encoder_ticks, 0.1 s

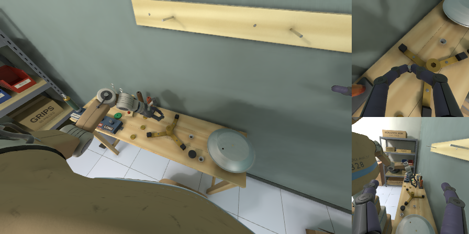R joints 62 64 -36 79 -82 65 121, 382 -282 484, -1 100 -7, 100 1 2, 126, tips 0 -74 146, 0 74 147. L joints 19 30 -4 87 -72 -28 124, 463 258 122, 45 -50 -74, -75 -67 -1, 2, tips 0 8 145, 0 -10 146. Torso joints 580. Base. Head 21 53. Camera 87 25 682, 56 21 -80, 35 -94 0
2755,2771,1638,2950,1112,2788,3421,126,0,-74,146,0,74,147,2260,2395,2004,3039,1233,1734,3459,2,0,8,145,0,-10,146,580,0,0,2048,2283,2648

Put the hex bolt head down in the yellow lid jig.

2756,2770,1638,2950,1112,2788,3421,126,0,-74,146,0,74,147,2256,2449,1925,3068,1234,1819,3447,0,0,-8,138,0,12,134,580,0,0,2048,2282,2647
